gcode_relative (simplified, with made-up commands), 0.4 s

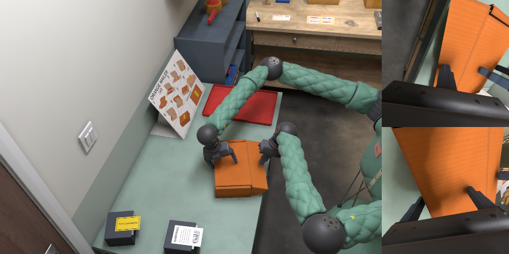R 822 -26 74, -31 -1 -95, -95 -2 31, 103. L 651 -30 75, 42 1 -91, 91 2 42, 0. Base. Camera 817 921 1320, 10 -69 -72, -99 -4 -10

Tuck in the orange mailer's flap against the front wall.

T1 G91 G1 X-0.3 Y0.4 Z-0.6 A0.0 B0.0 C0.0 S102.3
T2 G91 G1 X17.1 Y0.9 Z-27.0
